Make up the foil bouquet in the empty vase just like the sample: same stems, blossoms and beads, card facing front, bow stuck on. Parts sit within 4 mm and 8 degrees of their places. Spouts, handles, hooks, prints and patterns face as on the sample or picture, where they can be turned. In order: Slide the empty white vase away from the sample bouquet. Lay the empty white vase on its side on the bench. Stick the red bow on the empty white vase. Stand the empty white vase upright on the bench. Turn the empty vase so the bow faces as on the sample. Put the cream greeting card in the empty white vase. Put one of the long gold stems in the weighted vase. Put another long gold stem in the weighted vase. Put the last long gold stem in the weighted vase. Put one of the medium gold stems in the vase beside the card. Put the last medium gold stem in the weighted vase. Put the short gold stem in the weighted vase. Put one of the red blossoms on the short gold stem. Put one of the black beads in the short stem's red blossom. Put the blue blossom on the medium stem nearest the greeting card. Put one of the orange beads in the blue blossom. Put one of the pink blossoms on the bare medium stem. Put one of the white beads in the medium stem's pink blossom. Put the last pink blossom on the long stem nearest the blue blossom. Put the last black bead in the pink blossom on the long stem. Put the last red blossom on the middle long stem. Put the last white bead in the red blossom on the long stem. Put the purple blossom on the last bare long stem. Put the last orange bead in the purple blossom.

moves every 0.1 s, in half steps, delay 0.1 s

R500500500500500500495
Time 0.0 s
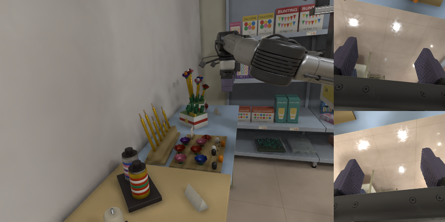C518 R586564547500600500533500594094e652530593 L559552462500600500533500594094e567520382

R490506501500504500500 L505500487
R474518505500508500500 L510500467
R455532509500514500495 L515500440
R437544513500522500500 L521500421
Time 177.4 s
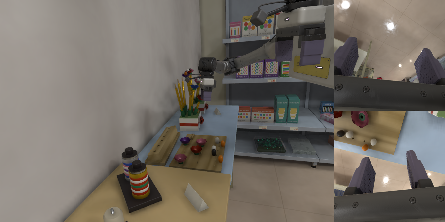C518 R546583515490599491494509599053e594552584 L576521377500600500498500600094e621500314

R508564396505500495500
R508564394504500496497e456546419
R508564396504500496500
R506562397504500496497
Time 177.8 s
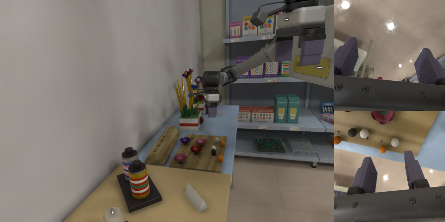C518 R548597492494600495494505600047e585563565 L576521377500600500498500600094e621500314

R508564396504500496500
R508564396504500496497
R508560400504500496500
R507556407504500498497
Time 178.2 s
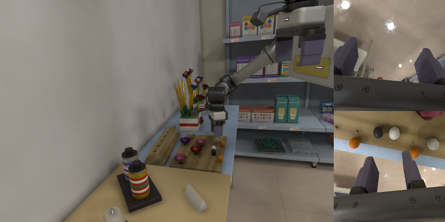C518 R550611469498600498495502600041e580572544 L576521377500600500498500600094e621500314

R505546423502500498500
R504532445502500498500
R503518471
R501508490
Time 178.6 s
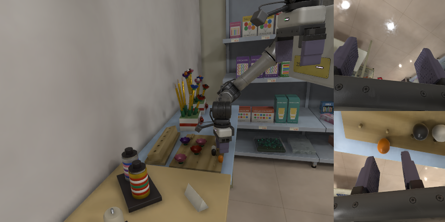C518 R552620455500600500495500600038e580575532 L576521377500600500498500600094e621500314

hold
hold
hold
R492512501
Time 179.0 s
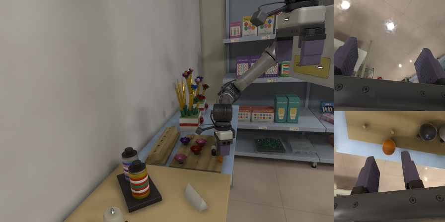C518 R552621453500600500495500600038e580576530 L576521377500600500498500600094e621500314

R484524502
R486528500
R494526501e500500498
R498516500
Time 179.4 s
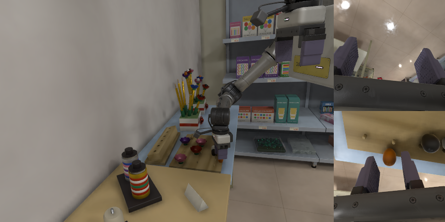C518 R549626453500600500495500600038e580576529 L576521377500600500498500600094e621500314

hold
hold
R500500500500498500497
hold
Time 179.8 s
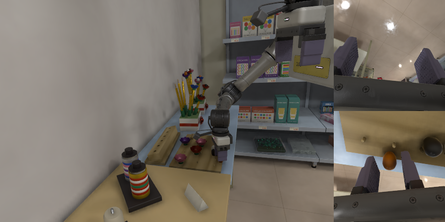C518 R549627453500600500495500600038e580576529 L576521377500600500498500600094e621500314

hold
hold
hold
hold
R500500500500502500497
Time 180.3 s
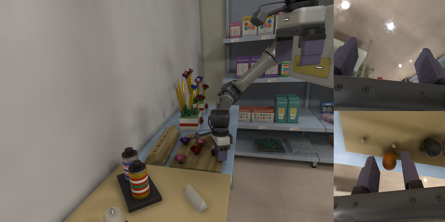C518 R549627454500600500494500600035e580576529 L576521377500600500498500600094e621500314

hold
R500500500500500500497
hold
R500500500500500500497
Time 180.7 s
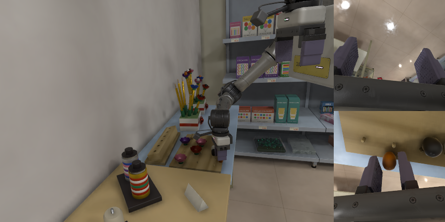C518 R549627454500600500494500600029e580576529 L576521377500600500498500600094e621500314

hold
R500500500500500500497
hold
R500500500500500500497
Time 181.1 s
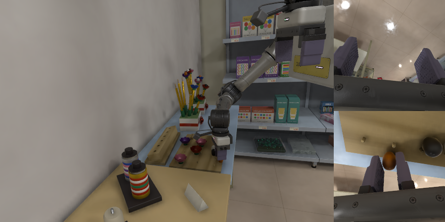C518 R549627454500600500495500600023e580576529 L576521377500600500498500600094e621500314

hold
R500500500500500500497
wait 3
R500476502
R501452506
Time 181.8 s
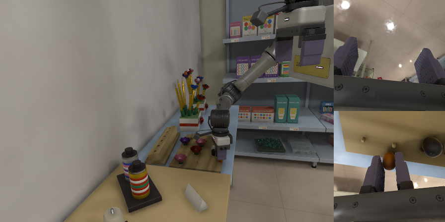C518 R549627454500600500495500600021e580576529 L576521377500600500498500600094e621500314

R500440530498500500500
R503438558496500502500
R504440588496500504500
R506442606496500504500
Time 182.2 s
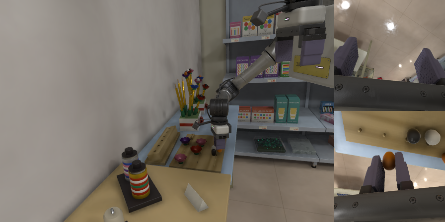C518 R550613463498600498494502600021e580572543 L576521377500600500498500600094e621500314

R505442610496500504500e523464610
R505442610496500504500
R503442610496500504500
R505442612496500504500
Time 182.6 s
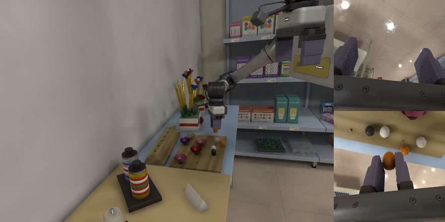C518 R550602484495600495494504600021e584566561 L576521377500600500498500600094e621500314

R505442612496500504500
R505442610496500504500
R505442610495500505500
R505444610495500505500
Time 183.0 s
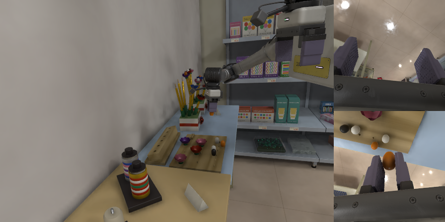C518 R551587512490599492494508600021e598552588 L576521377500600500498500600094e621500314

R505444612496500504500
R505442610496500504500
R503442610496500504500
R501444611496500504500
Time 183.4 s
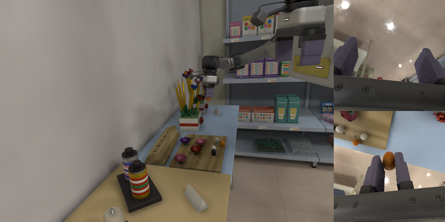C518 R552574536487598488493511599021e615537603 L576521377500600500498500600094e621500314

R495450613496500504500
R487456614495500505500
R475464616495500507500
R467470615497500506500
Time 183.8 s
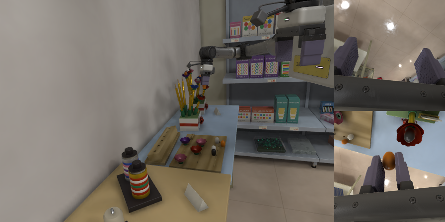C518 R550564558484597485493514599021e627526609 L576521377500600500498500600094e621500314

R464478607496500504500
R465486593496500504500
R475504557
R486520520
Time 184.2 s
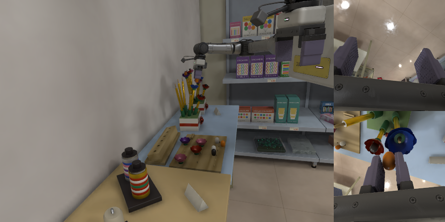C518 R542559582480596481492518598021e631522610 L576521377500600500498500600094e621500314

R494520501
hold
hold
hold
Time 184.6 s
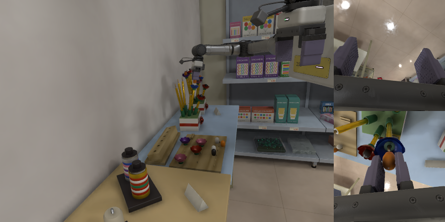C518 R540562585479596481492517598021e630524610 L576521377500600500498500600094e621500314

R498508498500502502500
R498516496500502504500
R498518496
R498514496
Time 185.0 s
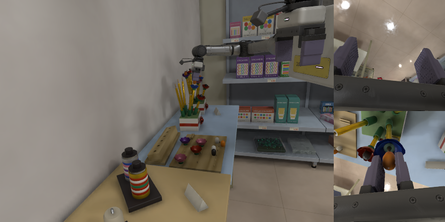C518 R540564584478596482493517598021e630524610 L576521377500600500498500600094e621500314

R496514496
R498514496
R498514498
R498516498
